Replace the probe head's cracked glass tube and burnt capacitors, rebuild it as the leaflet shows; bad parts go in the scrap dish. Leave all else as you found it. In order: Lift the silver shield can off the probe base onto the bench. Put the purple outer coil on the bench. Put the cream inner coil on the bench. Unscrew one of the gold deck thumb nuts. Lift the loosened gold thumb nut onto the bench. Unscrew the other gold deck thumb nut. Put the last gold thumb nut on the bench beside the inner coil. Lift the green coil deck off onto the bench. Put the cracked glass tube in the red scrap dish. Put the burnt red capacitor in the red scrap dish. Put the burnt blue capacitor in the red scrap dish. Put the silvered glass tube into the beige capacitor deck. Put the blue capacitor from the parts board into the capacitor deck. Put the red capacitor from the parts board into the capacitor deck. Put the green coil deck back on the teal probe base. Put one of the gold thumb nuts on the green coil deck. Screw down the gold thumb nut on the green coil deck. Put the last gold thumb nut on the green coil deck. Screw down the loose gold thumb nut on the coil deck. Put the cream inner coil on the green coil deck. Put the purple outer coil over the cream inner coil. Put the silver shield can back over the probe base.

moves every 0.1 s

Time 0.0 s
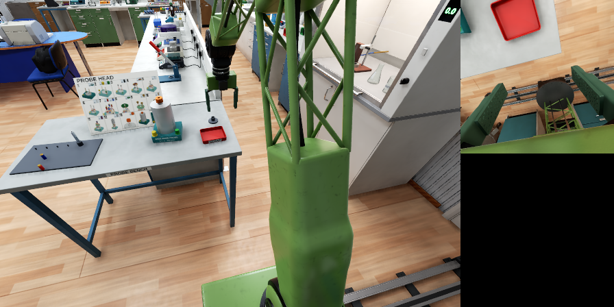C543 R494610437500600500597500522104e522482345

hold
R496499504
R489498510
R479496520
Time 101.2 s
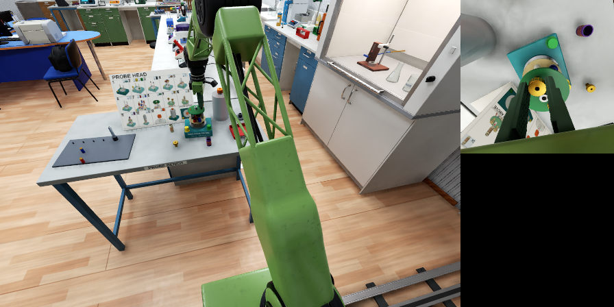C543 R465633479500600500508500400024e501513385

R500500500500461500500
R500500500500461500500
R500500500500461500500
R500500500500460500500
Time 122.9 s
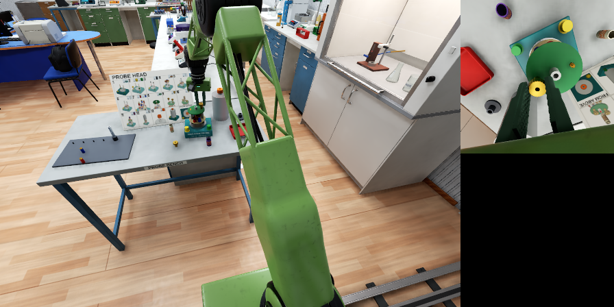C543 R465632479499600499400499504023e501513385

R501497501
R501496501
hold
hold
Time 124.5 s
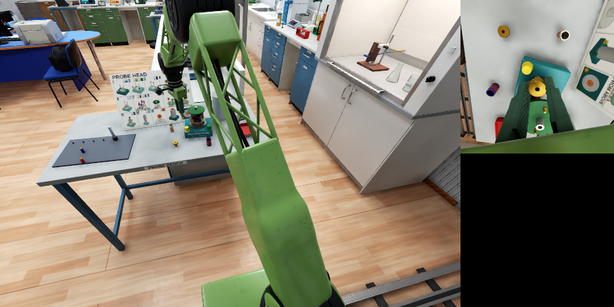C543 R438638468500600500443500582023e485516380

R470530488500536500500
R471533488500535501500
R473533489500534501500
R479529491500527500500
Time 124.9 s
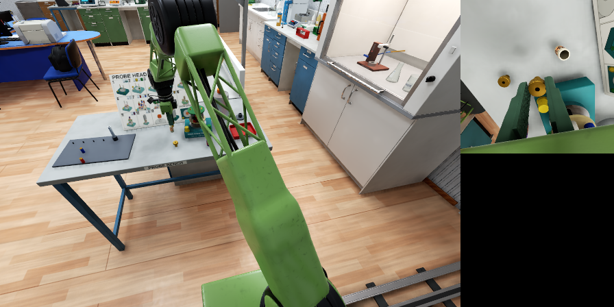C543 R425652463500600500493500600023e475523382

R485527494500518500500
R492523497500510500500
R496520498500505500500
R498513499
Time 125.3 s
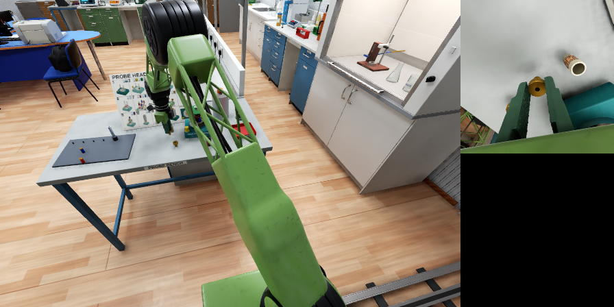C543 R421663461500600500512500599023e470528384

R499507500
R500504500
hold
hold
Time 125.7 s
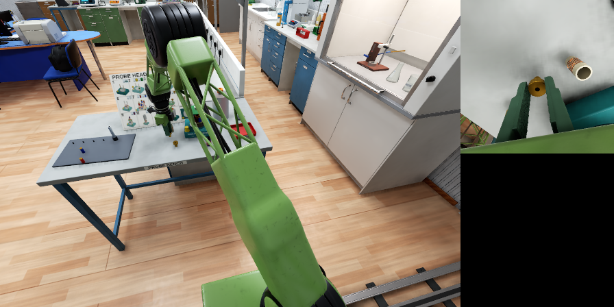C543 R420665461500600500512500599023e470529385

hold
hold
R500504500
R500508500
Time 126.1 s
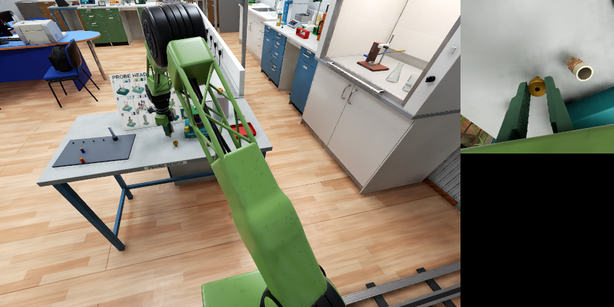C543 R420666461500600500512500599023e470530385

R500508501
R500505500
hold
R500501500500501500510
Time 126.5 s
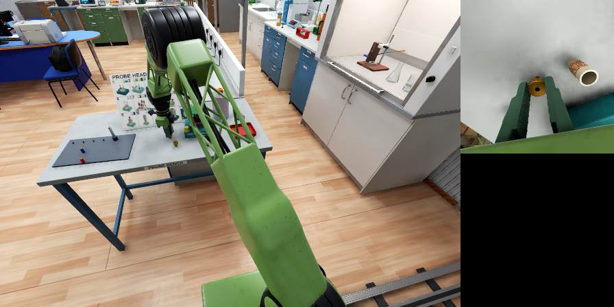C543 R420668461500600500513500599023e469531386

hold
R500500500500500500500
hold
hold
hold
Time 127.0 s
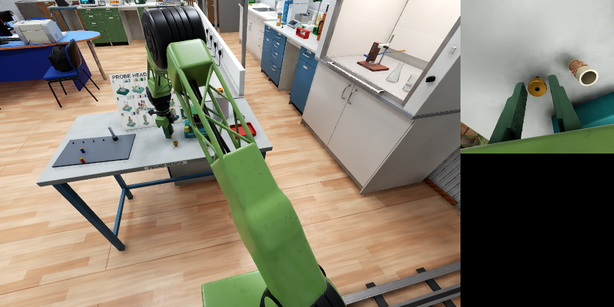C543 R420668461500600500513500599033e469531386

R500490500
R500478500
R501463500
R501454501
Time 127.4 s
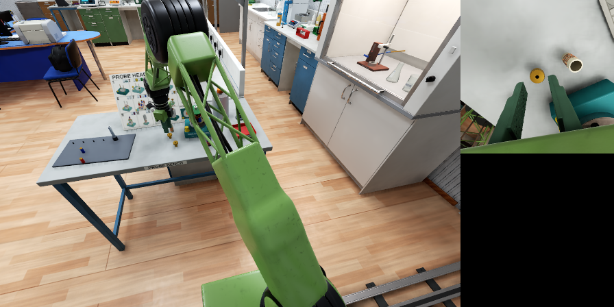C543 R421656461500600500513500599033e471527383

R507449503
R514451506
R524457511
R532465515500500500491
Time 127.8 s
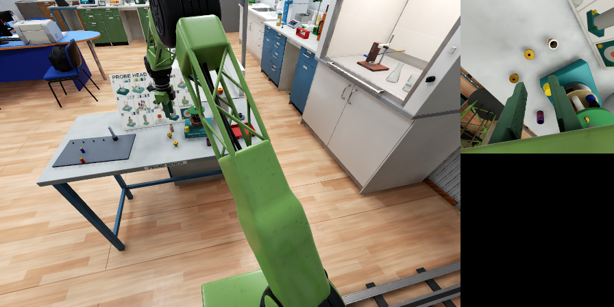C543 R429635465500600500513500599033e479517378

R541478519
R545490521
R545497521
R542499519
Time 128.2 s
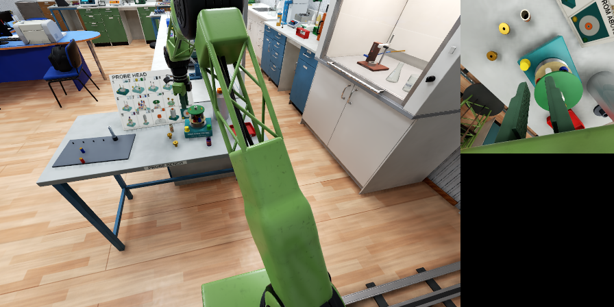C543 R448631474500600500513500599024e491514381

R534500515
R524501511
R514500507
R508500504
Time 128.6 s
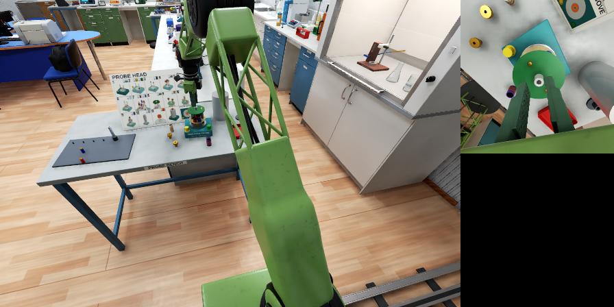C543 R457631478500600500513500599024e497514384

hold
hold
hold
hold
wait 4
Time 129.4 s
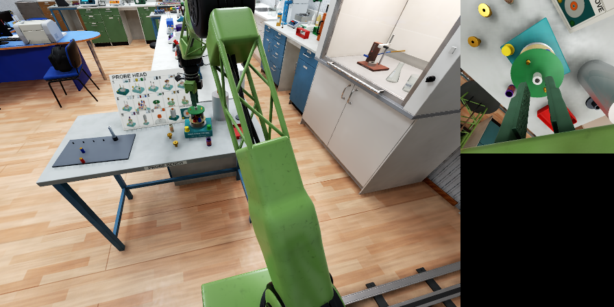C543 R458631478500600500513500599024e497514384

R499506501
R499511501
R500514500
R501512499
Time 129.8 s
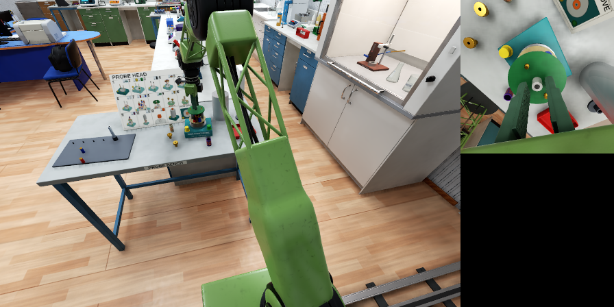C543 R458636478500600500513500599024e496515385

R500510500
R500507501
R500502500
hold
R500500500500500500485
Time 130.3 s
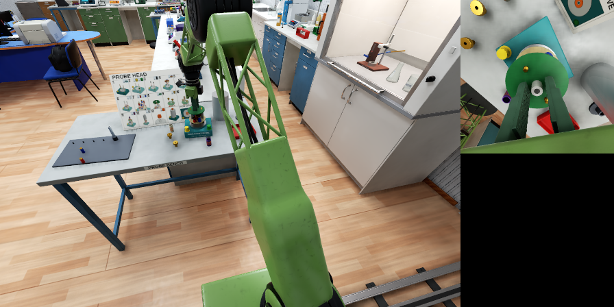C543 R458638479500600500513500599024e496516386

hold
hold
hold
hold
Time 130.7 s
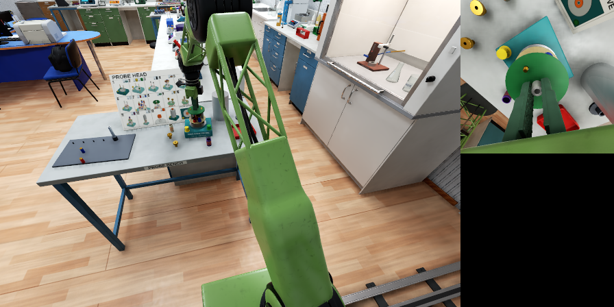C543 R458638479500600500513500599014e496516386

R500500500500500500495
hold
hold
R500492500
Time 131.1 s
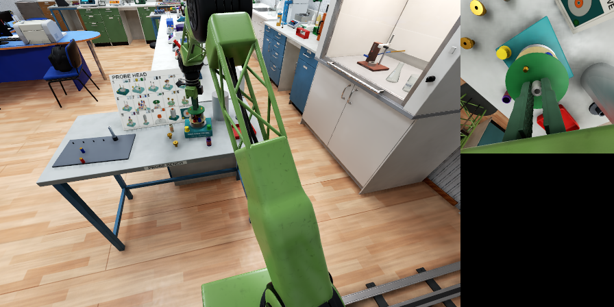C543 R458638479500600500513500599013e496516386

R500483500
R500474499
R499473497
R499483488
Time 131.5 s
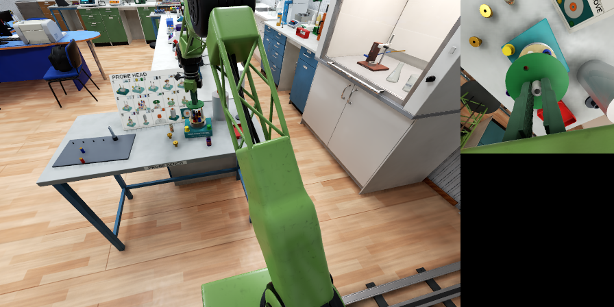C543 R458628478500600500513500599013e497513383

R498498479
R497511470
R497518465
R497519470
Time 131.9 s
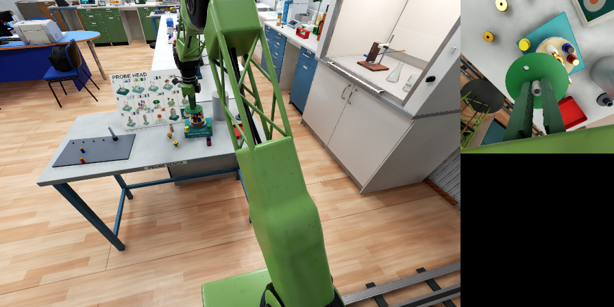C543 R457632466500600500513500599013e497507376

R498516478
R499516482
R498519481
R497528477
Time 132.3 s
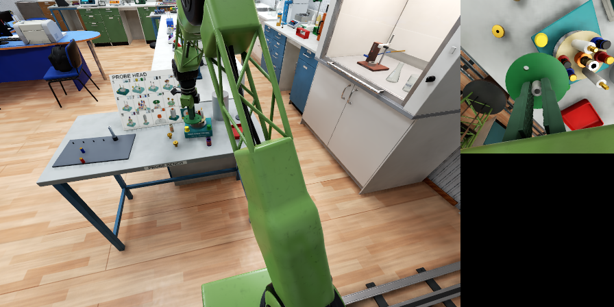C543 R456640457500600500513500599013e495506374

R497536473
R498539473
R498537476
R498531482
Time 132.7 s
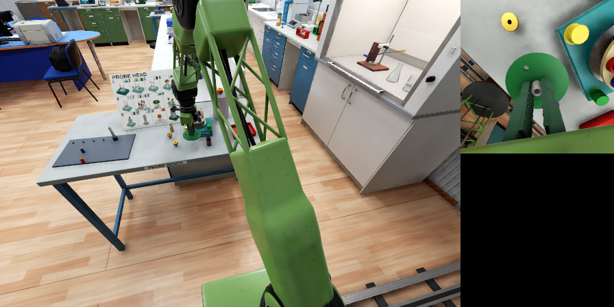C543 R455656445500600500513500599013e491508375

R499526489
R500522495
R500518498
R500512499
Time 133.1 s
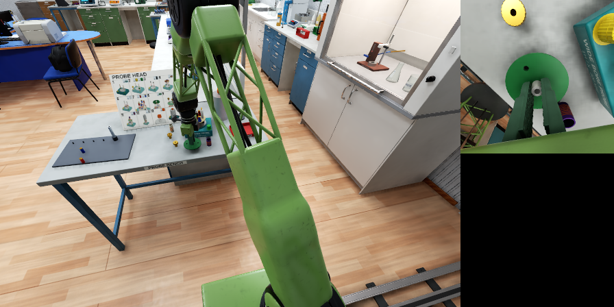C543 R455666442500600500513500599013e488512378

R500507499
R500503500
hold
R500500500
hold
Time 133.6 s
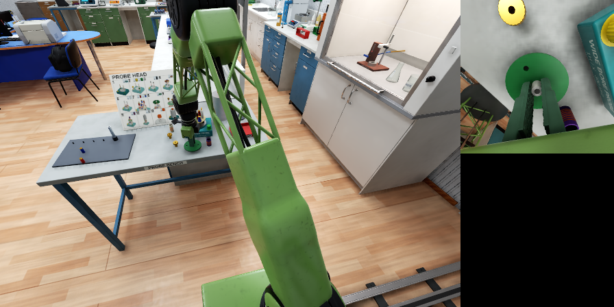C543 R454668442500600500513500599013e487514379

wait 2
R500504500
R500508500
R500508501
R500504500
